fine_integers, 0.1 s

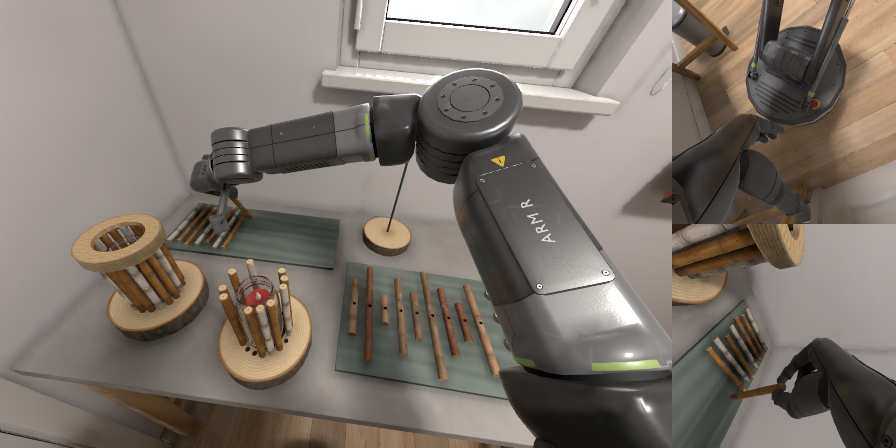R 675 -13 948, 56 -32 -76, 51 86 2, 0, tips 15 36 124, 16 57 125, 6 44 68, -9 40 61, -21 40 55. L 220 263 639, 16 45 -88, 38 79 48, 96, tips 15 12 123, 21 -106 124, 4 -106 125, -13 -107 122, -28 -104 102. Base. Head -24 32. Camera 159 -35 1271, 67 -35 -65, -40 -91 7
67469,-1340,94756,6613,23589,-2195,16,1548,3557,12425,1609,5739,12538,636,4407,6840,-950,4036,6061,-2092,4010,5500,22033,26266,63901,6376,29157,7587,9600,1510,1198,12309,2107,-10567,12423,399,-10621,12530,-1252,-10691,12154,-2812,-10438,10221,0,0,0,-4231,5577

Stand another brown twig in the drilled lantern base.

64628,-1047,96913,7675,24571,-1847,0,1690,4728,12061,1779,4674,12172,636,4407,6540,-950,4035,5761,-2092,4010,5300,22023,26253,63900,6378,29155,7604,9600,1510,1198,12309,2107,-10564,12424,399,-10617,12530,-1252,-10691,12154,-2812,-10437,10222,-14,6,-1,-4229,5578
